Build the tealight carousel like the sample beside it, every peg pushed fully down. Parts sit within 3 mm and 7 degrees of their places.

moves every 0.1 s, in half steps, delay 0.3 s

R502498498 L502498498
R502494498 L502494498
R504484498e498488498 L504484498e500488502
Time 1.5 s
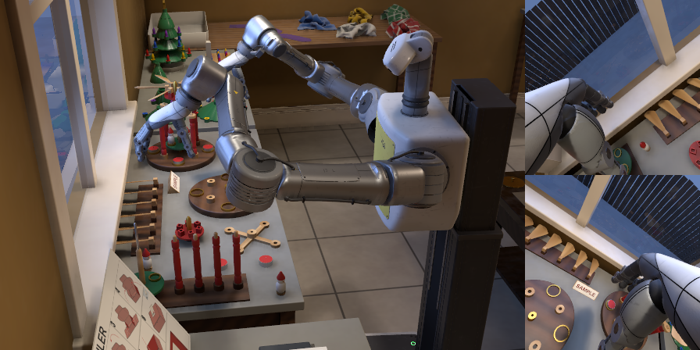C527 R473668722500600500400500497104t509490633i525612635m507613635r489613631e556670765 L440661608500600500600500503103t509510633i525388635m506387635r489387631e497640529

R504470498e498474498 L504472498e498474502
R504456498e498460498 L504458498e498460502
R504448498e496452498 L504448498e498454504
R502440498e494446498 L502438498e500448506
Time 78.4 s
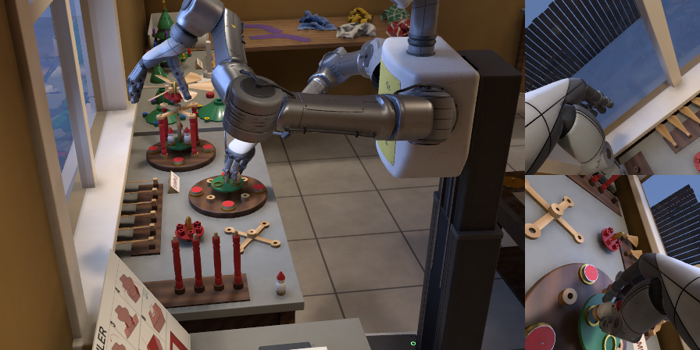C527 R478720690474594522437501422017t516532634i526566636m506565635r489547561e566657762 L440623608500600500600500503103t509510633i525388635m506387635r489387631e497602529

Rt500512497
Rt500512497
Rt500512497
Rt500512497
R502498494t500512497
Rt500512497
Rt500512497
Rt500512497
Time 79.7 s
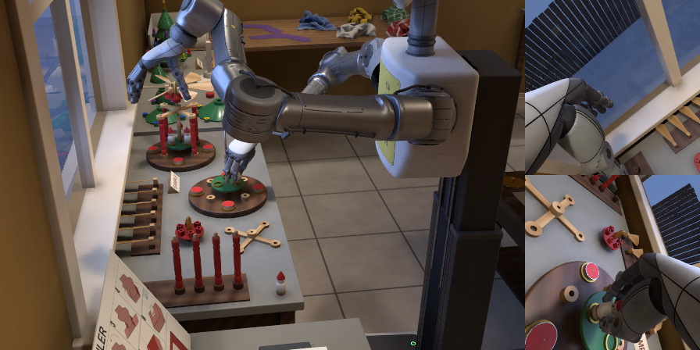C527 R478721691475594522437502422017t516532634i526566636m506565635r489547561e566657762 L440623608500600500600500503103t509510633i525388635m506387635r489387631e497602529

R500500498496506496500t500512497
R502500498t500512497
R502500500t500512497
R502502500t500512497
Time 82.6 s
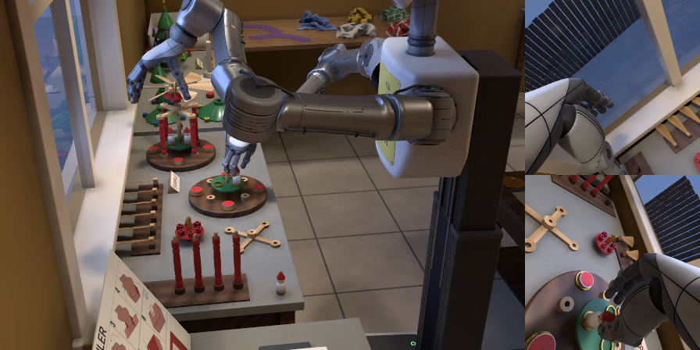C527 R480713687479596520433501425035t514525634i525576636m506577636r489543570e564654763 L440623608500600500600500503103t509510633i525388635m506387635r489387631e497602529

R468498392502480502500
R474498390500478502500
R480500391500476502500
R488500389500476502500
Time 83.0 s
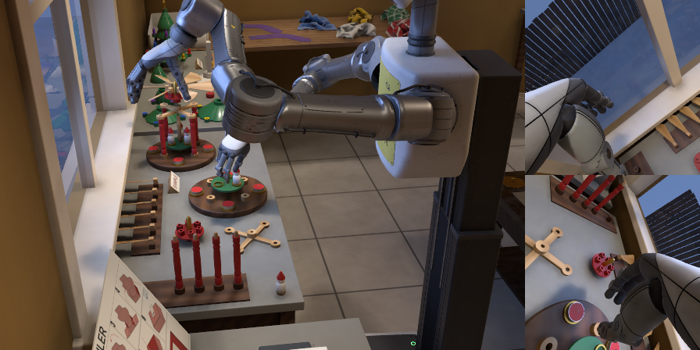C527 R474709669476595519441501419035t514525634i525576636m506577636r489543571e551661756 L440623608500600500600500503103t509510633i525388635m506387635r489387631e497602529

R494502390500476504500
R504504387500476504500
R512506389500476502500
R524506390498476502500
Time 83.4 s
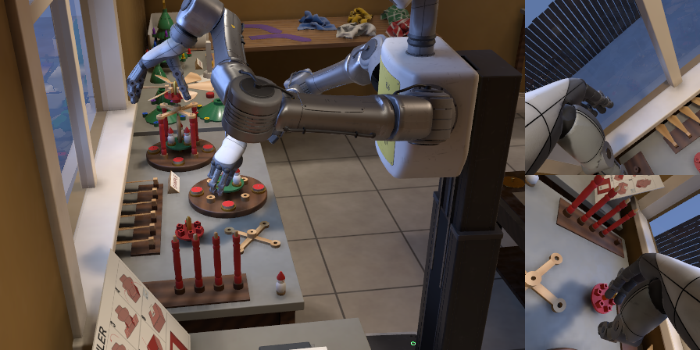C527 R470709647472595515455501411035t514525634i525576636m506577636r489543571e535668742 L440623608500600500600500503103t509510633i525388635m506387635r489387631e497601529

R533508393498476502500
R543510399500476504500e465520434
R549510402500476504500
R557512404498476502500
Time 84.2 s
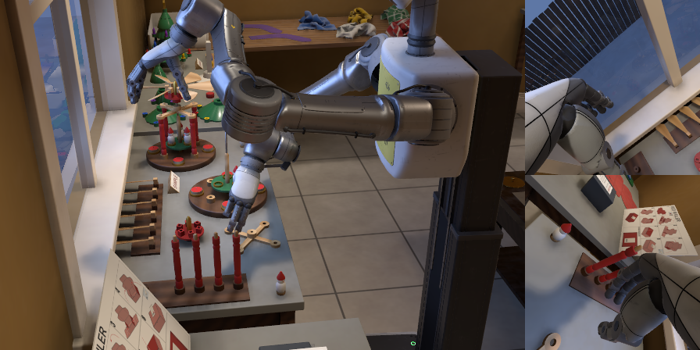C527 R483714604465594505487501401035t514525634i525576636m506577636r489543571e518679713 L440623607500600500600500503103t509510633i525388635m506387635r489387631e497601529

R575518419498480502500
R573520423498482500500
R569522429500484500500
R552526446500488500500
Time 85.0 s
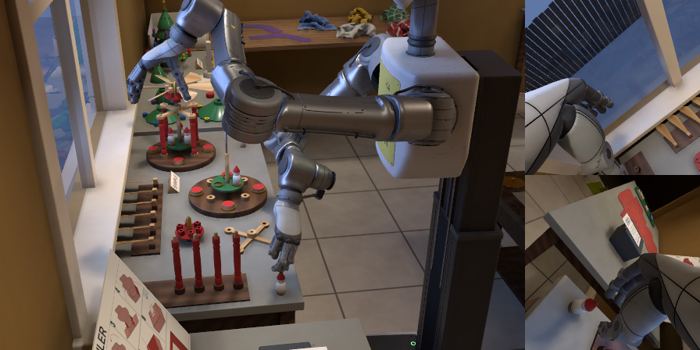C527 R509722573463593496512501401035t514525634i525576636m506577636r489543571e518690685 L440623607500600500600500503103t509510633i525388635m506387635r489387631e497601529

hold
hold
hold
hold
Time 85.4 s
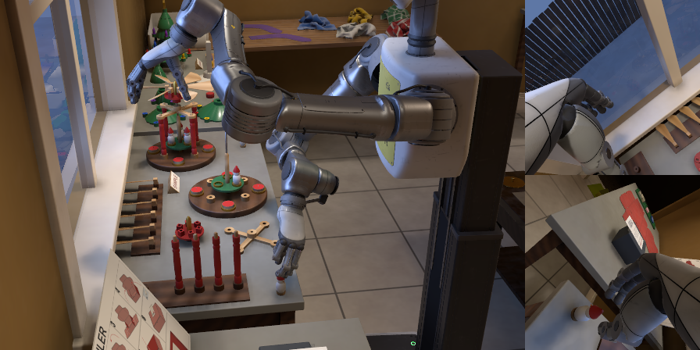C527 R511724572463593496512500401035t514525634i525576636m506577636r489543571e520692683 L440623607500600500600500503103t509510633i525388635m506387635r489387631e497602529

R500498502
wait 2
R502500502
hold
R502510502
R504528500
R504546500500498500500
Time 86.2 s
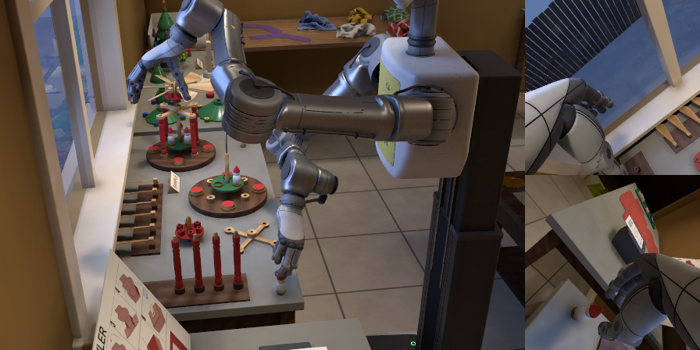C527 R511724572463593496512500401035t514525634i525576636m506577636r489543571e520692684 L440623607500600500600500503103t509510633i525388635m506387635r489387631e497602529

R504552500
R502548500
R502538500
R502524502
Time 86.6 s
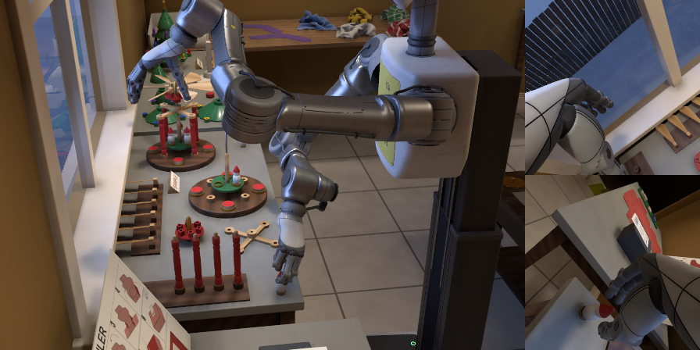C527 R511731572463593495513500401035t514525634i525576636m506577636r489543571e522694684 L440623607500600500600500503103t509510633i525388635m506387635r489387631e497602529

R502510502
hold
hold
R502498500
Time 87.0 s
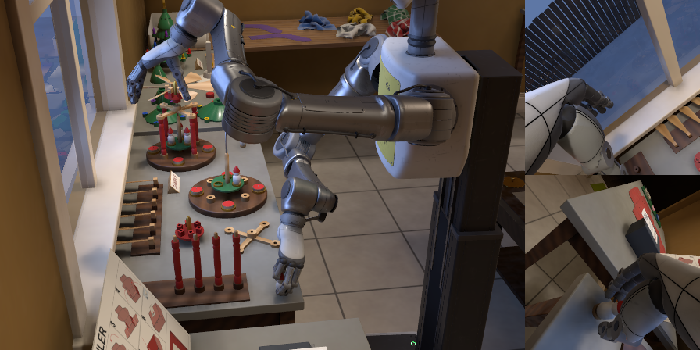C527 R511738572463593495513500401035t514525634i525576636m506577636r489543571e525697685 L440623607500600500600500503103t509510633i525388635m506387635r489387631e497602529

Rt501504500i500496500m500496500
Rt501506500i500494500m500494500
Ri500494500
Rt501505500i500494500m500494500
Rt501504500i500494500m500494500
Rt501505500i500494500m500494500
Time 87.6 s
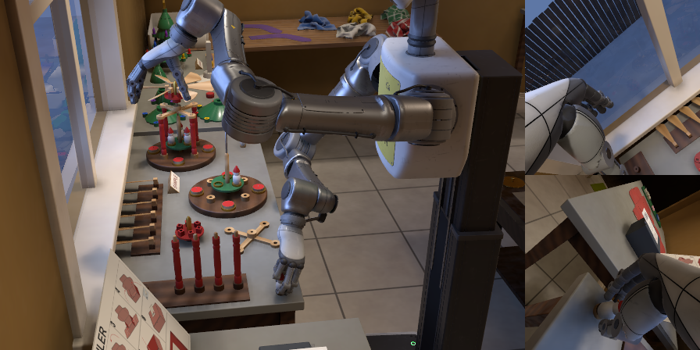C527 R511738572463593495513500401026t515529634i525572636m506572636r489543571e525697685 L440623607500600500600500503103t509510633i525388635m506387635r489387631e497602529

Rt500500499i500499499m500494499
Rt501505499i500497499m500498499
Rt501511497i499495498m500498498r500501498
Rt501513497i499494499m500498498r500500497
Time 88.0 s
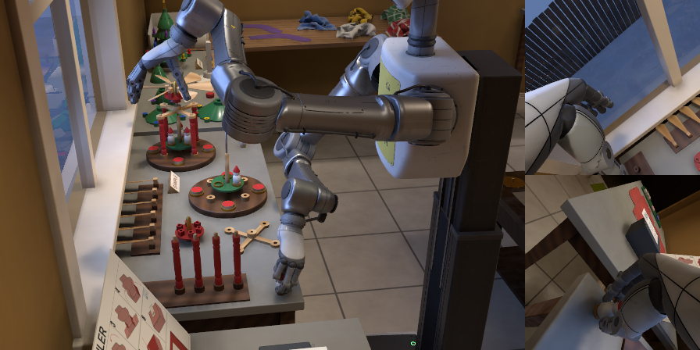C527 R511738572463593495513500401019t515531635i526567636m506567636r489543571e525697685 L440623607500600500600500503103t509510633i525388635m506387635r489387631e497602529

R500494502t501510498i499495499r500500497
R500484504500502500500t501509498r500500497
R491476517500506500500t501509498i499494498m500496499r500500497
R477474540498510500500t501509498r500500497
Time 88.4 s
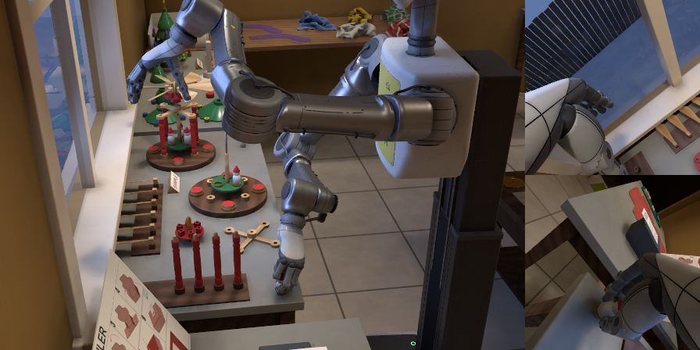C527 R511738572463593495513500401018t516533634i526567636m506567635r489544569e525697685 L440623607500600500600500503103t509510633i525388635m506387635r489387631e497602529

R462476561498518500500t501509498r500501497
R455478575500528502500t501510497r500501497
R452480582500534502500t501511497i499494498m500496498r500501497
R452482584500538500500t501512497i499493498m500495498r500501497
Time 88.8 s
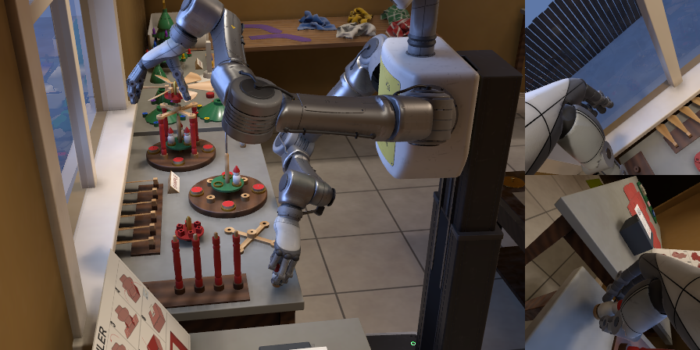C527 R508733577463593496508499400018t516533635i526567636m506566635r489544565e525696688 L440623607500600500600500503103t509510633i525388635m506387635r489387631e497602529

R452484584500540500500t501512497
R454484583500540500500t501512497r500501499
R456484583500538502500t501512497r500501499e521496543
R457484581500538502500e517494541
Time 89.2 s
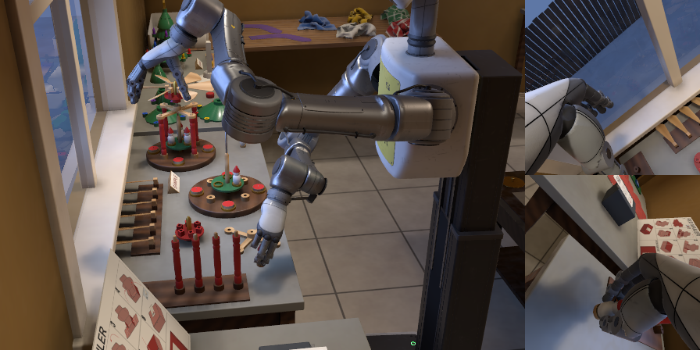C527 R497730594463593505484499401017t516533634i526567636m507566635r489545561e529696700 L440623607500600500600500503103t509510633i525388635m506387635r489387631e497602529

R458484583500538500500e519496537
R458484583500540500500e520498533
R462484583500540500500
R464484583500538502500
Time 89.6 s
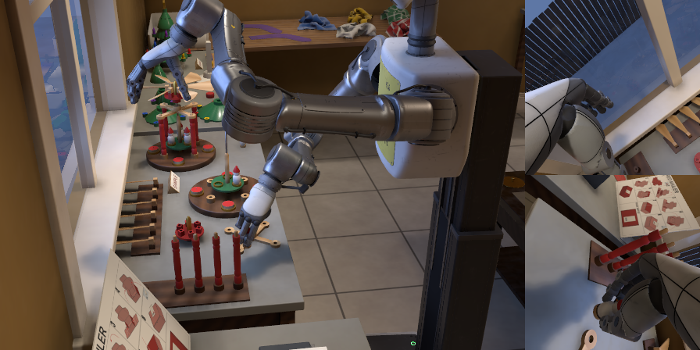C527 R488727611466593514458498409017t516533634i526567636m507566635r489546560e534696710 L440623607500600500600500503103t509510633i525388635m506387635r489387631e497602529

R466486583502538500500
R468486584502538500500
R470486584500538500500
R472486584500538500500
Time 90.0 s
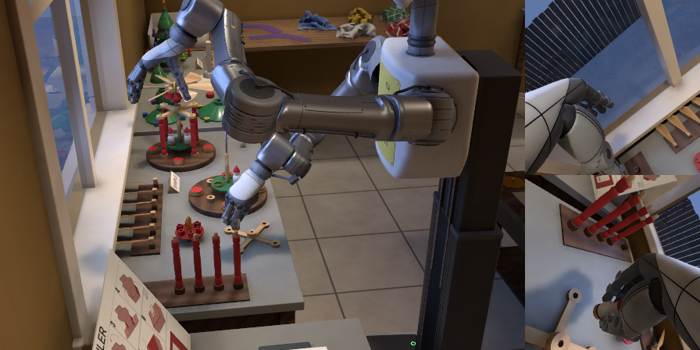C527 R480724629471593522435497424017t516533634i526567636m507566635r489546560e539695717 L440623607500600500600500503103t509510633i525388635m506387635r489387631e497602529

R474486584500538500500e512490523
R476488586500540500500e512490523
R478488586500540500500
R480490586500538500500
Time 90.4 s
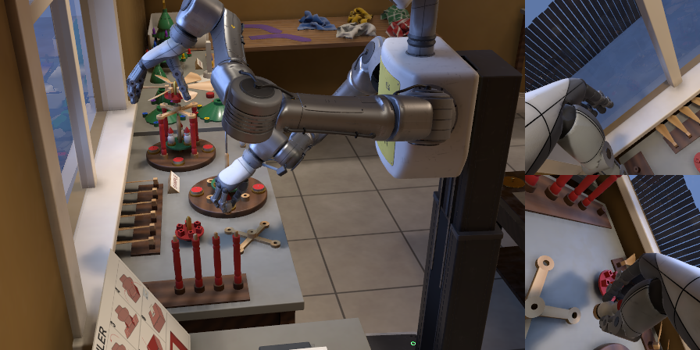C527 R473721647479594528417498444017t516533634i526567636m507566635r489546560e543694722 L440623607500600500600500503103t509510633i525388635m506387635r489387631e497602529

R480490586502538500500
R480492588502538500500
R482496587500538500500
R484500589500534498500e511488521
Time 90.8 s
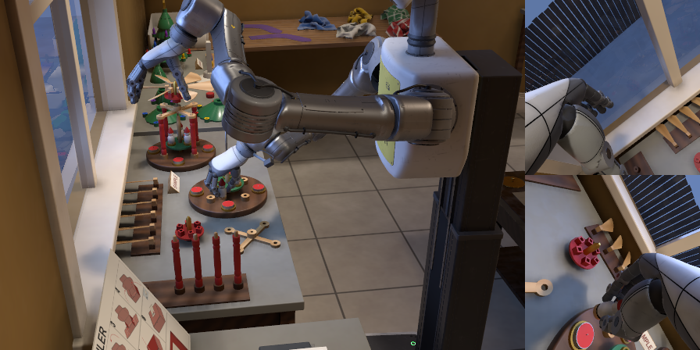C527 R469719665487594531405498469017t516533634i526567636m507566635r489546560e546693727 L440623608500600500600500503103t509510633i525388635m506387635r489387631e497602529

R487504579500528498500e509486521
R490508561502518500500
R496510534502508502500
R499504514
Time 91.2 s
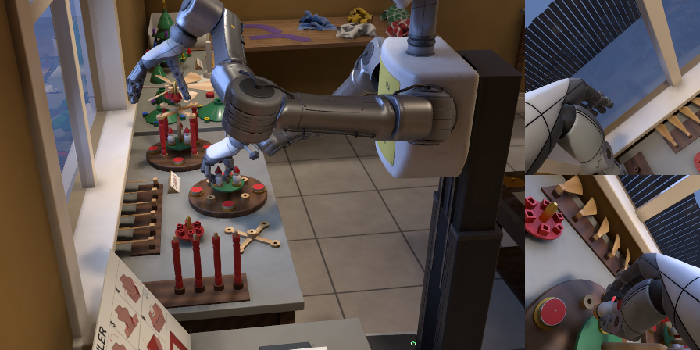C527 R465719683497594533400499494017t516533634i526567636m507566635r489546560e549691731 L440623608500600500600500503103t509510633i525388635m506387635r489387631e497602529

R500500504500502500500
hold
hold
hold
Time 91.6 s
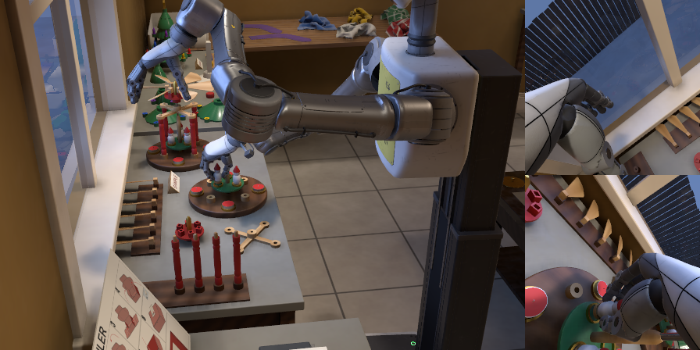C527 R464721690499594533400499500017t516533634i526567636m507566635r489546560e552690734 L440623608500600500600500503103t509510633i525388635m506387635r489387631e497601529

hold
hold
R504496496
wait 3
R502498498500506502500
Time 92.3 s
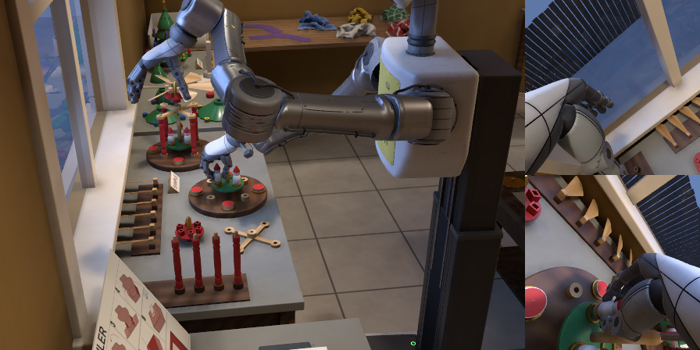C527 R464721690499594533400499500017t516533634i526567636m507566635r489546560e551690734 L440623608500600500600500503103t509510633i525388635m506387635r489387631e497601529

R502500498498512502500
R502500498496516502500
R502500498496514502500
R504500498
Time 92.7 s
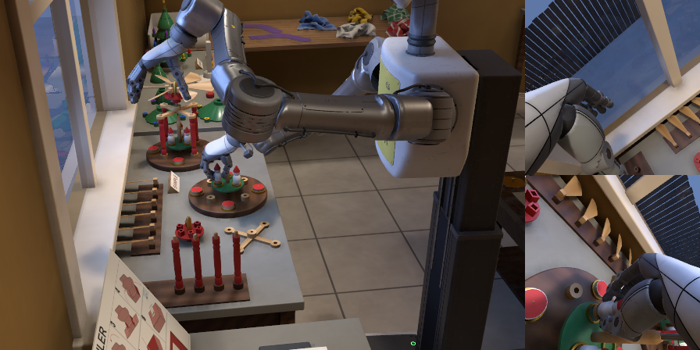C527 R464721690499594533400498503017t516533634i526567636m507566635r489546560e551690734 L440623608500600500600500503103t509510633i525388635m506387635r489387631e497601529

R502502498500504500500
R502502498
R502504498
R502506498
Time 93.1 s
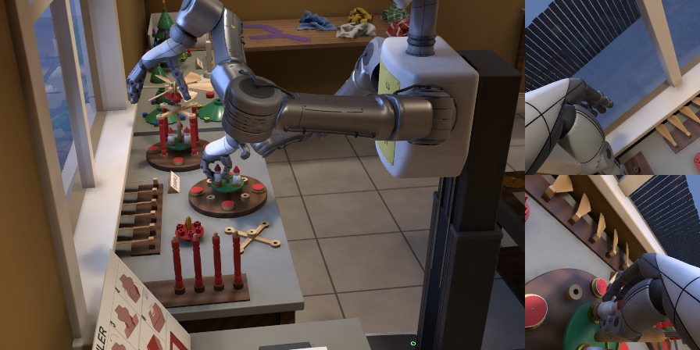C527 R464721690501595531401498511017t516533634i526567636m507566635r489546560e551693731 L440623608500600500600500503103t509510633i525388635m506387635r489387631e497601529

R502508500
R502506500
hold
hold
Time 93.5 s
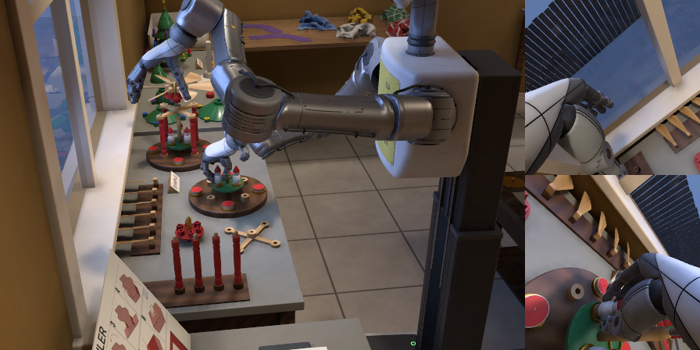C527 R464723690502595531401498511017t516533634i526567636m507566635r489546560e551693731 L440623608500600500600500503103t509510633i525388635m506387635r489387631e497601529

hold
Rt501506498i499496499m500498499
Rt500499500i500499500m500499500
R502496498i500501500m500501500
hold
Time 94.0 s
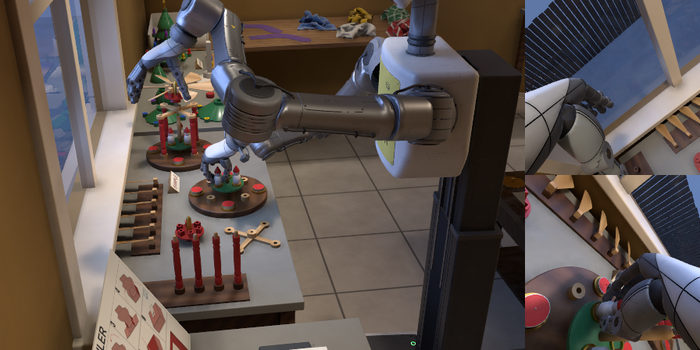C527 R464723690501595531401498511017t516533634i526567636m507566635r489546560e552693730 L440623608500600500600500503103t509510633i525388635m506387635r489387631e497601529

Rt500500499i500502500m500502500
Rt500499500
R502492496t499495500i500505500m500505500r500500501
R502484494t499493500i500508500m500508500r500498505
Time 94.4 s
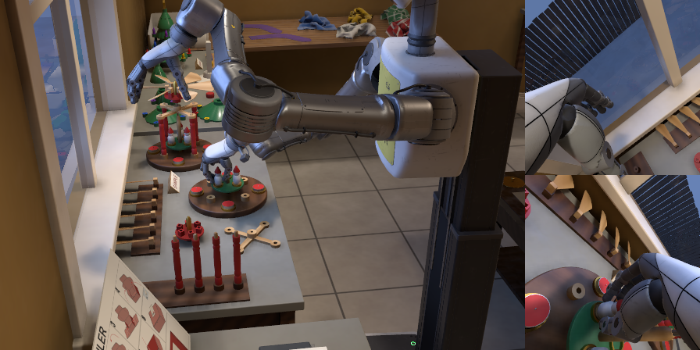C527 R464723690502595531401498511021t515531635i526568636m507567635r489546560e552693730 L440623608500600500600500503103t509510633i525388635m506387635r489387631e497601529

R501470490t499495500i499507500r500497507
R501456486r500497507
R500440478r500499506
R500430476e455484489
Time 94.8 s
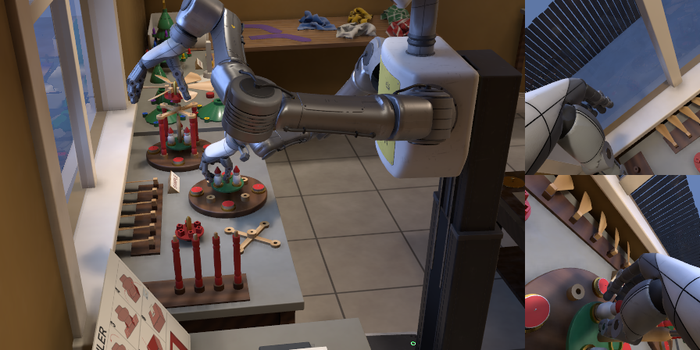C527 R464722689501595531401498511030t515527634i526573636m507573635r489546562e551693730 L440623608500600500600500503103t509510633i525388635m506387635r489387631e497601529

R495434480
R491450487500500500500r500500501
R493472492r500500501
hold
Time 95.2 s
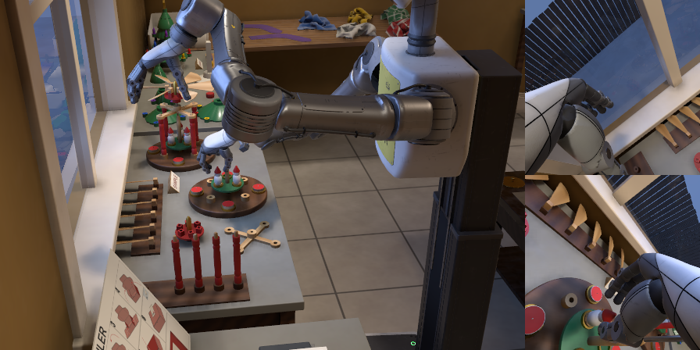C527 R464711686501595531401498511036t514524634i525577636m507576636r489543570e545691729 L440623608500600500600500503103t509510633i525388635m506387635r489387631e497601529

hold
hold
hold
hold
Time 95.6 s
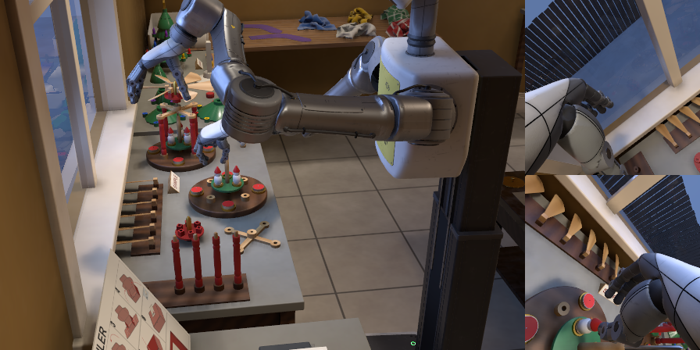C527 R462705684501595531401498511036t514524634i525577636m507576636r489543571e541689727 L440623608500600500600500503103t509510633i525388635m506387635r489387631e497602529

Rt499497501i499505501m500496497
Rt498486502i497516502m499482485
Rt496475500i494527500m499474468
Rt496471498i493527498m500477454
Rt497479497i494518496
hold
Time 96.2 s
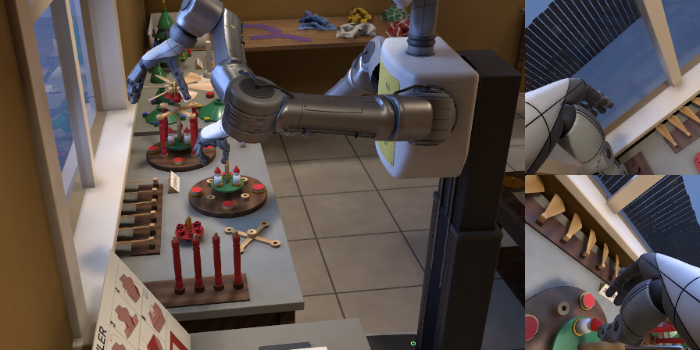C527 R462705684501595531401498511041t513520636i524584637m506569630r489543571e541689727 L440623608500600500600500503103t509510633i525388635m506387635r489387631e497602529

Rm501499494
Rm500501495
hold
hold
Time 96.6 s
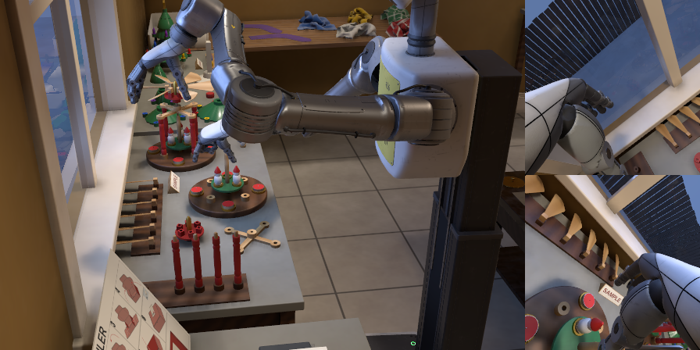C527 R462705684501595531401498511072t509491633i517611634m506546585r489543571e541689727 L440623608500600500600500503103t509510633i525388635m506387635r489387631e497602529

hold
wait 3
Re491476519
Re481448539
Re474430552
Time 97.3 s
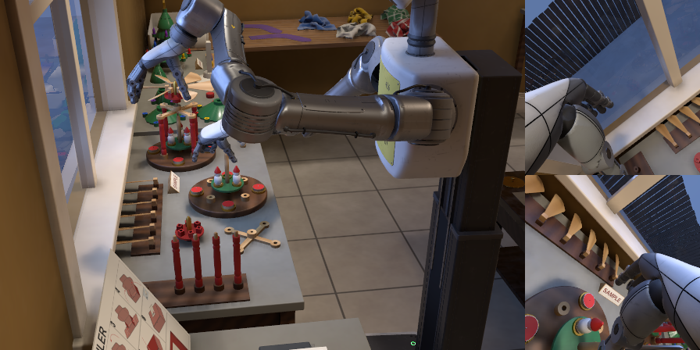C527 R462705684501595531401498511073t509490633i516612634m506547580r489543571e541689727 L440623608500600500600500503103t509510633i525388635m506387635r489387631e497602529

Re471426548
Re477436538
hold
hold
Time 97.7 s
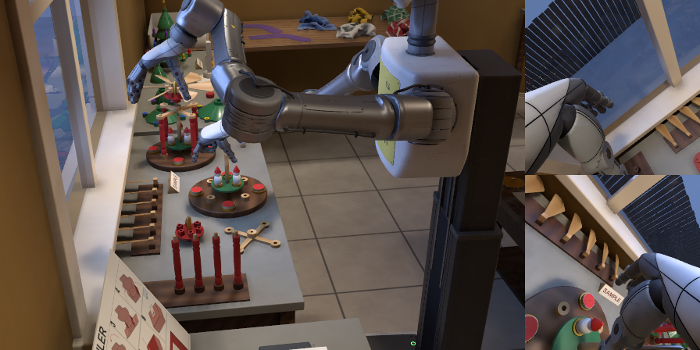C527 R462705684501595531401497511073t509490633i516612634m506547580r489543571e538681734 L440623608500600500600500503103t509510633i525388635m506387635r489387631e497601529

hold
hold
hold
hold
